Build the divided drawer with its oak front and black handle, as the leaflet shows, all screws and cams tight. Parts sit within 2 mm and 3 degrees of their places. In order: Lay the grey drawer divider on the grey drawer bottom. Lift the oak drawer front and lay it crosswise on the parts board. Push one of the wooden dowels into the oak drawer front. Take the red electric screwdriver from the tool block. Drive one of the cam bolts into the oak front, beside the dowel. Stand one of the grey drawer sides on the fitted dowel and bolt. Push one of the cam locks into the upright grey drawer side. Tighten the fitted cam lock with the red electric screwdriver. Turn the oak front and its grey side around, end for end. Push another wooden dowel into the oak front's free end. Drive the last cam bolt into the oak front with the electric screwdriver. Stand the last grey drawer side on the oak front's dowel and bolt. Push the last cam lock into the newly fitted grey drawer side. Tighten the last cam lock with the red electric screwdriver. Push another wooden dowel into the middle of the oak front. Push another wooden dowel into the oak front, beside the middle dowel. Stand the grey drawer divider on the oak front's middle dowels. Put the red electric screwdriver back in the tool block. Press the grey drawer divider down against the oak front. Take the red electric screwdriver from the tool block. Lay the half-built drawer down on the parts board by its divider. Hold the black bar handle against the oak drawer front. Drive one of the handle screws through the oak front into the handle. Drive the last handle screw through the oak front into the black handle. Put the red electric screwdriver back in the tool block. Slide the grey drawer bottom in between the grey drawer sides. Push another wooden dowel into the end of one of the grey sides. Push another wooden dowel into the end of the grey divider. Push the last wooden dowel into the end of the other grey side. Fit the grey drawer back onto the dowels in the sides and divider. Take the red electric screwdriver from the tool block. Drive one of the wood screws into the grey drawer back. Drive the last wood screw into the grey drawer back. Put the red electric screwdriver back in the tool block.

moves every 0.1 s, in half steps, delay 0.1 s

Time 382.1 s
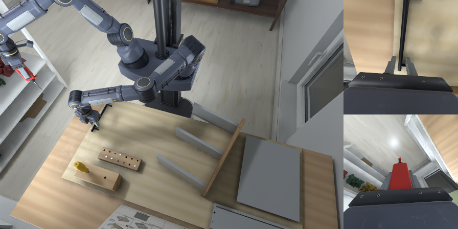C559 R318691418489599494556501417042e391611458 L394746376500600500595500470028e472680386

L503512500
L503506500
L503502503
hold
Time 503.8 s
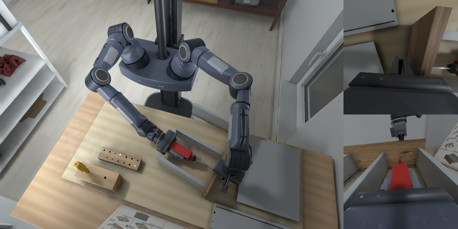C559 R516731329585513449448500414042e416677399 L555731300498600494416501554011e570667381

hold
hold
hold
hold
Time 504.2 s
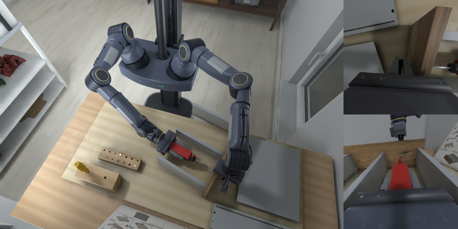C559 R516731329585513449448500414042e416677399 L555731300498600494416501554011e570667381

hold
hold
hold
hold
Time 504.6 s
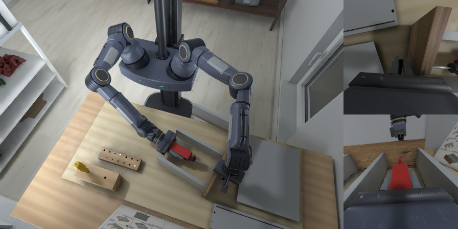C559 R516731329585513449448500414042e416677399 L555731300498600494416501554011e570667381

hold
R499496504
R500496506 L499496504
R502496507
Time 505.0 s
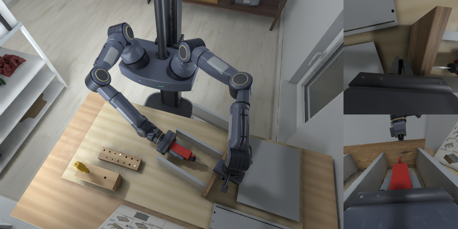C559 R516731329585513449448500414042e416677399 L555731300498600494416501554011e570667381

hold
R499496507
hold
hold
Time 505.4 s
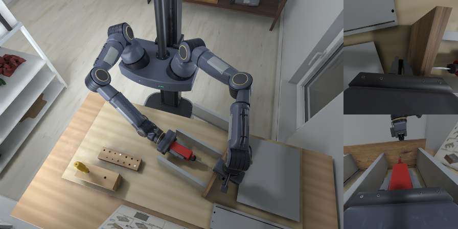C559 R516731330585513449448500414042e416677399 L555731300498600494416501554011e570667381

hold
hold
hold
hold
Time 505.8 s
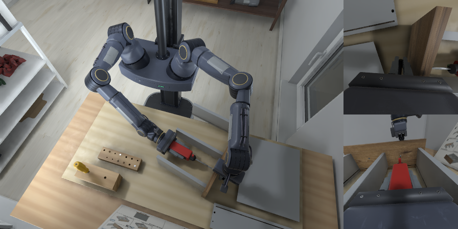C559 R516731330585513449448500415042e416677399 L555731300498600494416501554011e570667381

hold
R499498501
R497498500
R496496499500498500500
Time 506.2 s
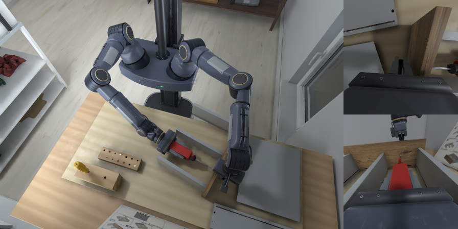C559 R516731330585513449448500414042e416677399 L555731300498600494416501554011e570667381

R496496499
R497496497
hold
R499496504
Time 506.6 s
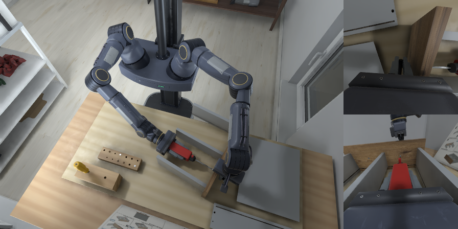C559 R516731329585513449449500414042e416677399 L555731300498600494416501554011e570667381

hold
R499496504
R500496503
hold
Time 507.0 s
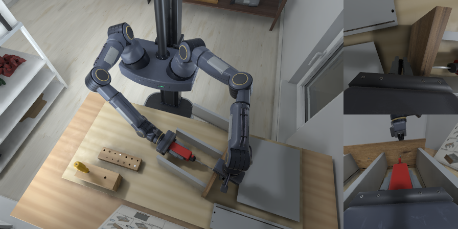C559 R516731329585513449449500414042e416677399 L555731300498600494416501554011e570667381

hold
hold
hold
hold
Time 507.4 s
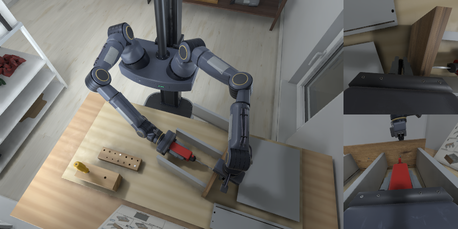C559 R516731329585513449449500414042e416677399 L555731300498600494416501554011e570667381

hold
hold
R499496504
hold
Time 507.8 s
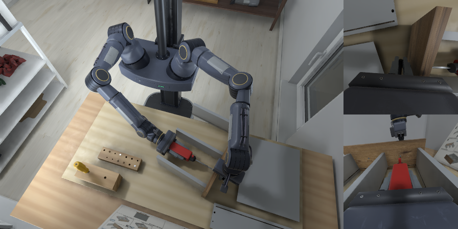C559 R516731329585513449449500414042e416677399 L555731300498600494416501554011e570667381

hold
hold
R500498503
hold
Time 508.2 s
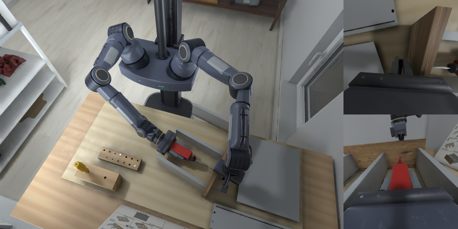C559 R516731329585513449449500414042e416677399 L555731300498600494416501554011e570667381

R502496504
R500496503
R501496501
R501496501
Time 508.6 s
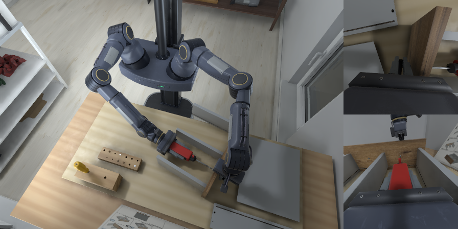C559 R517731329585513449449500414042e416677399 L555731300498600494416501554011e570667381

hold
hold
hold
hold
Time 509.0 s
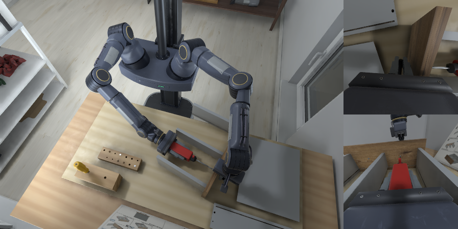C559 R517731329585513449449500414042e417677399 L555731300498600494416501554011e570667381

hold
hold
hold
hold
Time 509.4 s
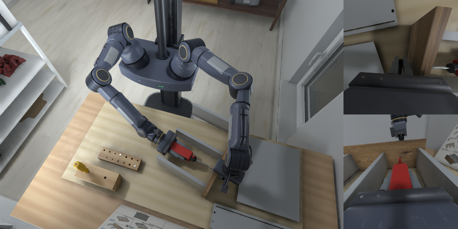C559 R517731329585513449449500414042e417677399 L555731300498600494416501554011e570667381

R501496501 L498496506
R503496500 L496496507
R504496501 L493496507
R506496500 L492496509
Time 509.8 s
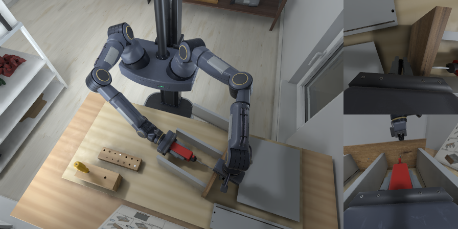C559 R517731329585513449449500414042e417677399 L555731300498600494416502554011e571667381

R507496501
hold
R507496498500500500500 L491498510501500501500
hold
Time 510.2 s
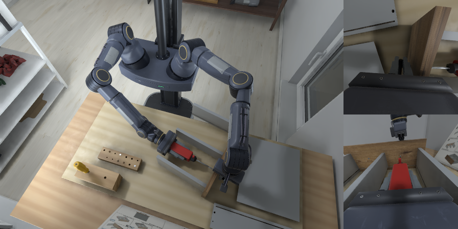C559 R517731329585513450449500414042e417677399 L555731300498600493416502554011e571667382

hold
hold
hold
hold
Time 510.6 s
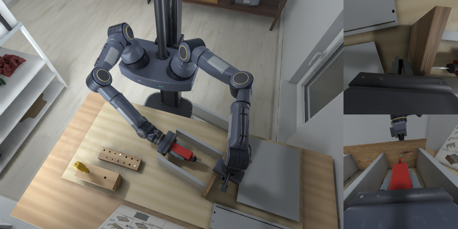C559 R517731329586513450450500414042e417677398 L555731300499600493416503554011e571667382

hold
L491498510503500503500
hold
L491498510504500504500
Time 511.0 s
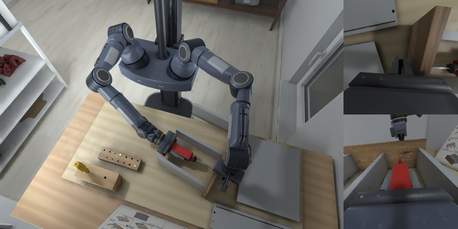C559 R517731329586513450450500414042e417677398 L555731300499600493416503554011e571667382

hold
hold
hold
hold
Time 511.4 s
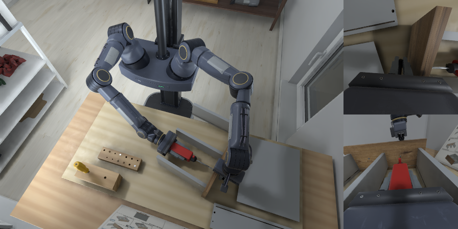C559 R517731329586513450450500414042e417677398 L555731300498600493416502554011e571667382

hold
hold
hold
hold
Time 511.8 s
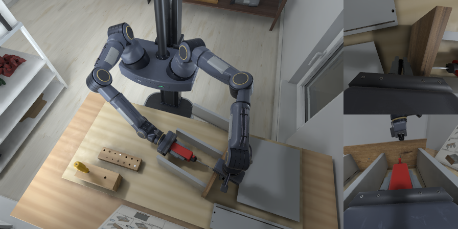C559 R517731329586513450450500414042e417677398 L555731300498600493416502554011e571667382

R507496501
hold
hold
hold
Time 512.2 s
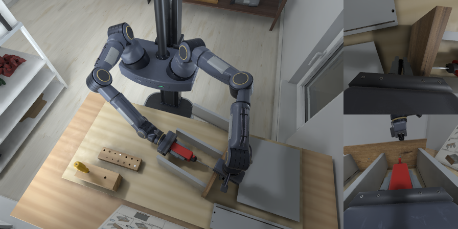C559 R517731329586513450449500414042e417678398 L555731300498600493416502554011e571667382

R506496500
hold
hold
hold
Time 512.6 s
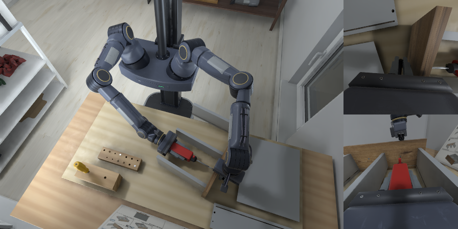C559 R517731329586513450450500414042e417678398 L555731300498600493416502554011e571667382

R506496500 L489496509504502501500
hold
hold
hold
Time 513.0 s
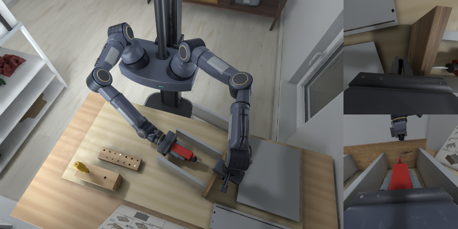C559 R517731328586513450450500414042e417678398 L555731300498600494416502554011e570667381

hold
hold
hold
hold
